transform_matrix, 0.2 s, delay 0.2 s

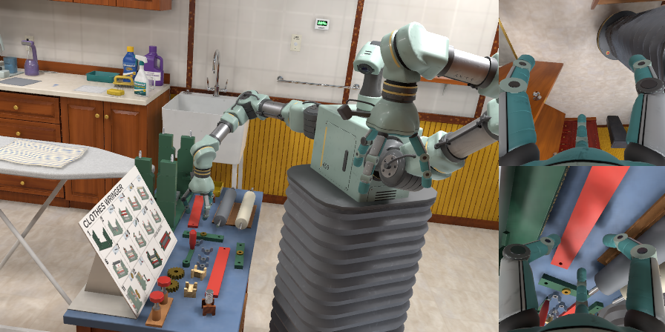R 352 -466 36, 0 0 -100, -91 41 0, 72, tips 0 -45 146, 38 22 146, -38 22 146. L 271 408 528, 0 0 -100, 0 -100 0, 142, tips 0 82 147, 71 -41 147, -71 -41 147. Base. Camera 848 1089 840, -38 -86 -35, -93 37 9
right matrix: -0.414 -0.910 -0.004 0.352 -0.910 0.414 -0.001 -0.466 0.002 0.003 -1.000 0.036; gripper: 0.072; thumb: 0.000 -0.045 0.146; index: 0.038 0.022 0.146; middle: -0.038 0.022 0.146
left matrix: 1.000 0.000 -0.002 0.271 0.000 -1.000 -0.001 0.408 -0.002 0.001 -1.000 0.528; gripper: 0.142; thumb: 0.000 0.082 0.147; index: 0.071 -0.041 0.147; middle: -0.071 -0.041 0.147
base: 0.000 0.000 0.000

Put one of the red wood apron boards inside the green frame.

right matrix: -0.350 -0.937 -0.004 0.334 -0.937 0.350 0.000 -0.531 0.002 0.003 -1.000 0.050; thumb: 0.000 -0.044 0.146; index: 0.038 0.022 0.147
left matrix: 1.000 0.000 -0.002 0.270 0.000 -1.000 0.000 0.408 -0.002 0.000 -1.000 0.529
